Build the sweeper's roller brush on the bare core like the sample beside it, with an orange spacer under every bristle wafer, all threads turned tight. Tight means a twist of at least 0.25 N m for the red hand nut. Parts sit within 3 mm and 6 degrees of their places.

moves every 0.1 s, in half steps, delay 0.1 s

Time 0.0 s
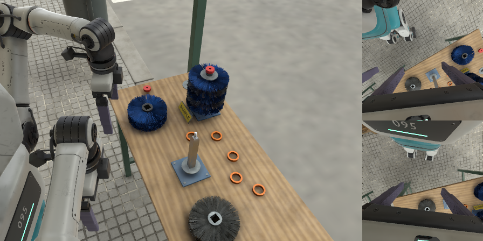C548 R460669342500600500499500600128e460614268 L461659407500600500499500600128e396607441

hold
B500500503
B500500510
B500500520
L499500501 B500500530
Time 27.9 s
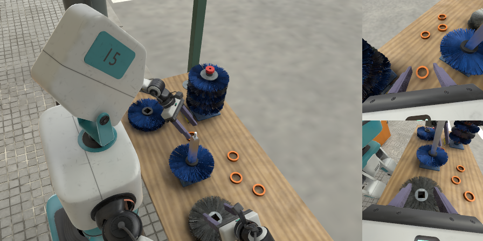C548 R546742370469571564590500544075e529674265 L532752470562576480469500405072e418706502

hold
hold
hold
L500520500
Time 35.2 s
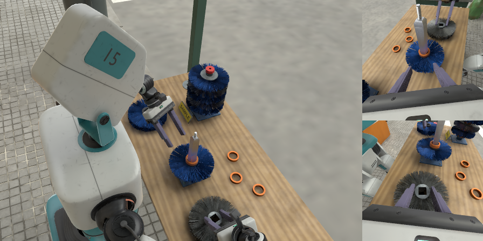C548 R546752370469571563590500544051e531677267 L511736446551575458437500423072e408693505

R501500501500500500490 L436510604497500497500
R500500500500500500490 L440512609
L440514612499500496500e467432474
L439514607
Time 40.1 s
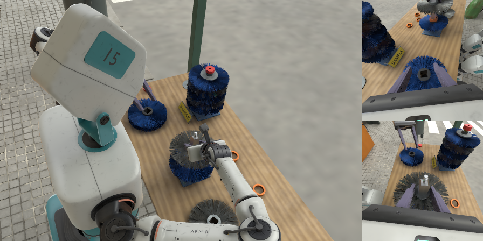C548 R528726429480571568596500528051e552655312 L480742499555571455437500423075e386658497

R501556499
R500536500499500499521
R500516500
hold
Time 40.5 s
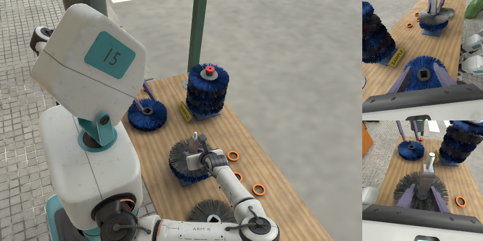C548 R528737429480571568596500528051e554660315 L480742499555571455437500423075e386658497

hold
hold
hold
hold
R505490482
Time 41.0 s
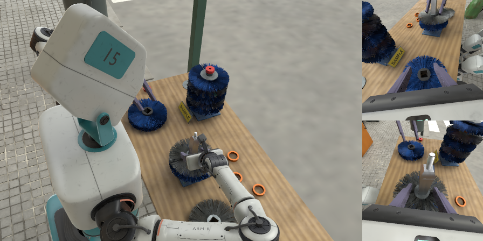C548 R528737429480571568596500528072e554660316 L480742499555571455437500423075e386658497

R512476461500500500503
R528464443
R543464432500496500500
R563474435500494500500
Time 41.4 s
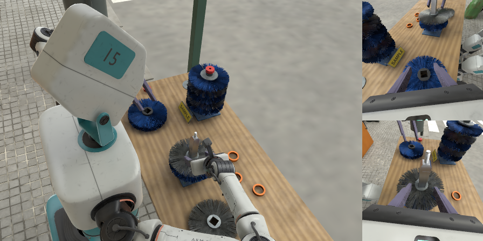C548 R532732419480571568596499528075e552660305 L480742499555571455437500423075e386658497

R582490444499492501500
R599510462499492501500
R607526479500490500500
R603546499500490500500e516536537
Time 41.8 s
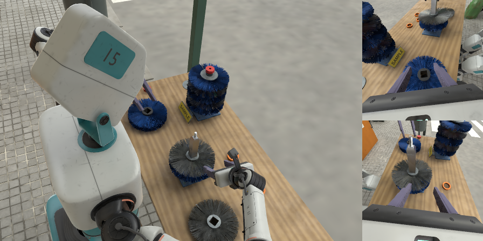C548 R551731409476571566594500534075e549668292 L480742499555571455437500423075e386658497

R594562518500490500500e522538564
R578574536500490497500
R561578544500492497500
R541564541500494497500
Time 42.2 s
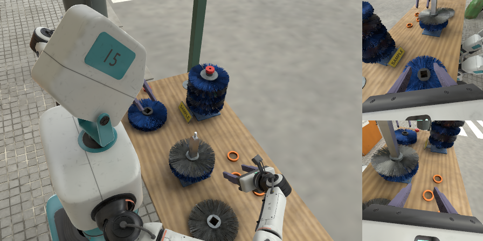C548 R570745413470570564591501542075e553677305 L480742499555571455437500423075e386659497

R525544532
R511522517
hold
hold
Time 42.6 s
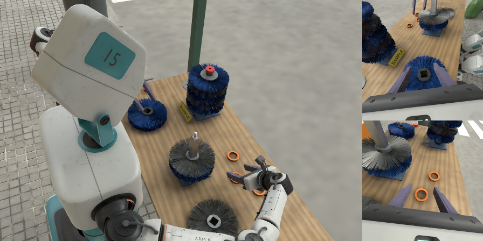C548 R575753419469570564590500544075e554685317 L480742499555571455437500423075e386658497

hold
R500520500
R500540500
R500548500
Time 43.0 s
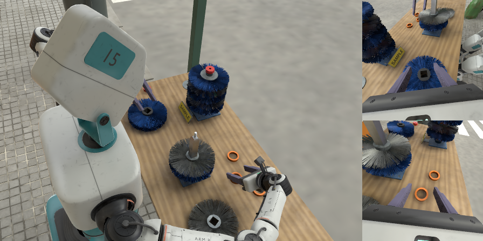C548 R575756419469571564590500543075e554685317 L480742499555571455437500423075e386659497

R503540500
R503522500
R500506500
R500500500
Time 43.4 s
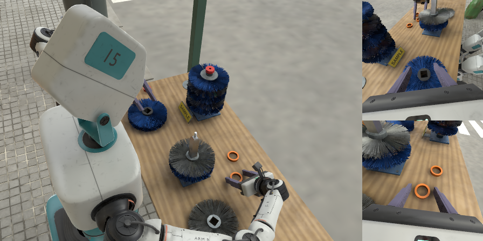C548 R575763419469571564590500543075e553690319 L480742499555571455437500423075e386659497

R500500500500500500460
R500500500500500500460
R500500500500500500460
hold
R500500500500500500460
R500500500500500500460
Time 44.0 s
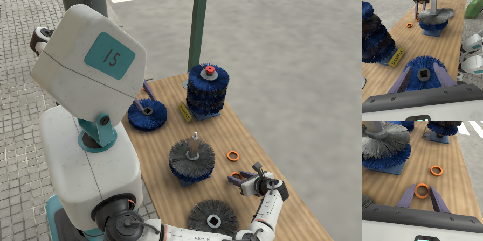C548 R575763419469571564590500543050e553690319 L480742499555571455437500423075e386659497

R500500500500500500490
R500500500500500500490
R500500500500500500490
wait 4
R500478500
R499452501
R496420501
R487400501e508440482
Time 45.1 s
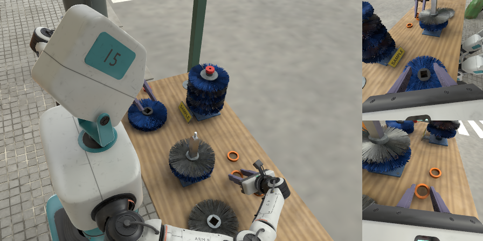C548 R575758419470571564590500543050e554687317 L480742499555571455437500423075e386659497

R474388505
R459386509
R447390511
R440394513
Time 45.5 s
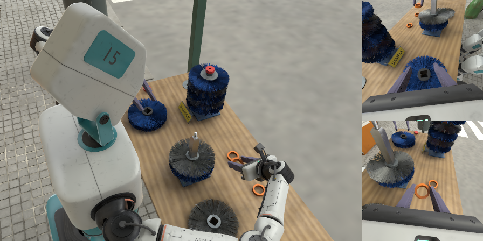C548 R570734420470571564590499543050e555674312 L480742499555571455437500423075e386658497

R433400514e493444487
R425404516e492440494
R416412519
R410420519
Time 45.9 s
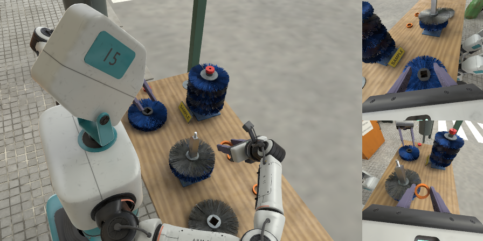C548 R555711423470571564590500543050e553661308 L480742499555571455437500423075e386658497

R406436520
R406452520
R426476515
R452496510
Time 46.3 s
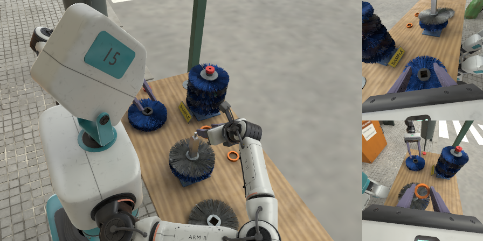C548 R534697427470571564590500543050e551650309 L480742499555571455437500423075e386658497

R474520505e498496507
R491536503e501504504
R499542501
R501540499
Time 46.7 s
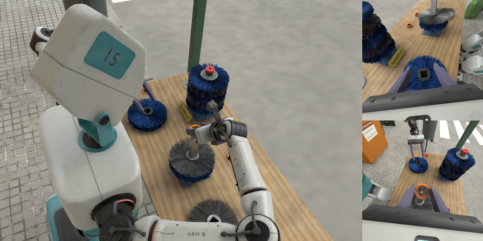C548 R527700429469571564590500543050e550649311 L480742499555571455437500423075e386658497

R501524499
hold
R500500500
hold
R500502500
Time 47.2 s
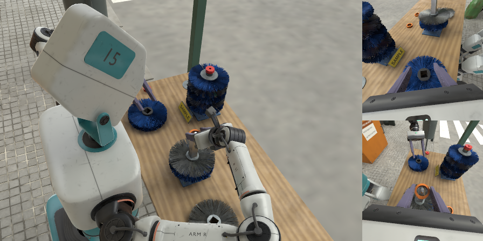C548 R528706429469571564590500543050e551651311 L480742499555571455437500423075e386658497

R500510500
R500520500
R500528500
R500536500
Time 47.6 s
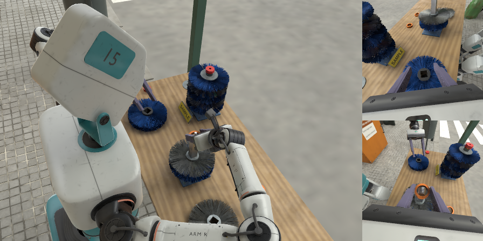C548 R528709429469571564590500543050e551652311 L480742499555571455437500423075e386658497

R500556500
R500576500
R500586500
R500582500500500500500e508534514
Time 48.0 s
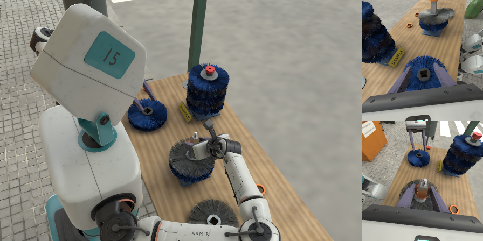C548 R527723429469571564590500544050e553657312 L480742499555571455437500423075e386658497

R500564500e505522511
R501540499500500500522
R501518499
hold
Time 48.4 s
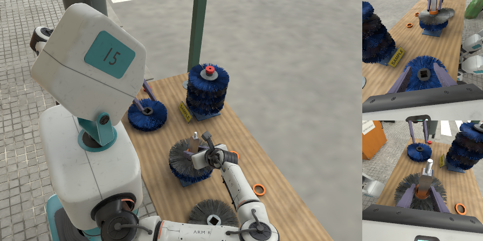C548 R528735429469570564590500544050e554664315 L480742499555571455437500423075e386658497

R500502500
hold
hold
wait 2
R507486485 L500520500
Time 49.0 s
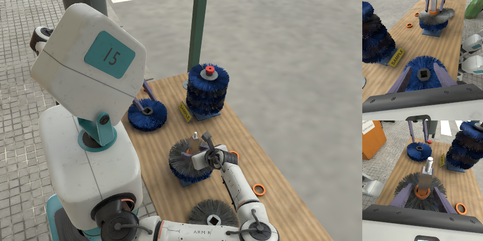C548 R528735429469571564590500544072e554664315 L480742499555571455437500423075e386658497

R519474465500502500500 L500540500
R534470451500506500500 L500546500
R550472445500508500500 L501540501501500501460
R574482447500512500500 L500526500501500501460
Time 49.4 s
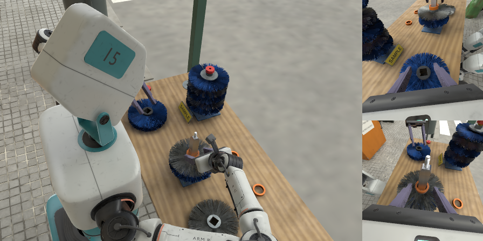C548 R532731422471571564591500541072e553663306 L480749499555570455437500423075e388661499

R597498455500516500500 L500510500500500500460
R610516465500518500500 L500502500500500500460
R615528473500520500503e496514487 L500500500500500500490
R617534481499522501500e501512501 L500500500500500500490
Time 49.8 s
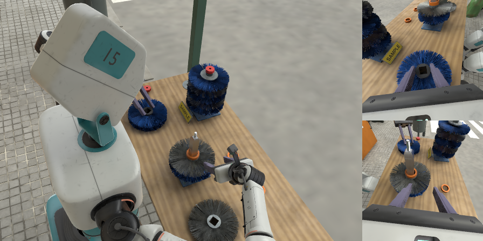C548 R552730412478570568595500531072e550667295 L480752499555571455437500423050e388663499

R618536485499522499500e504522507 L500500500500500500490
R615542488499522499500e508530517
R612548487499522499500e509528521
R604552487500520500500
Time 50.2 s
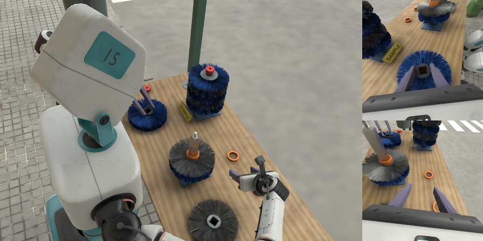C548 R577738408489571570599501515075e551672297 L480752499555571455437500423050e388663499

R589558490501518499500
R560554493500512497500
R530544497499508499500
R511524500
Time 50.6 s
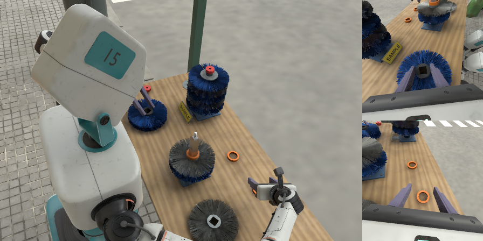C548 R596750406497571571600501503075e552680303 L480752499555571455437500423050e388663499

hold
hold
hold
L501478499
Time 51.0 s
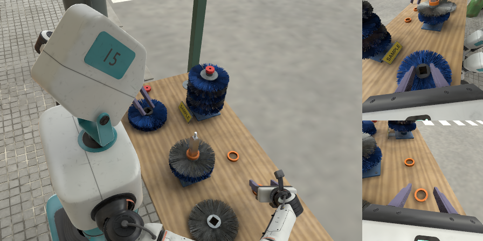C548 R598753406499571571600500502075e553681304 L480752499555571455437500423050e388663499

L504452496
L512422483500504500500
L522404465500508500500
L532398450500512500500
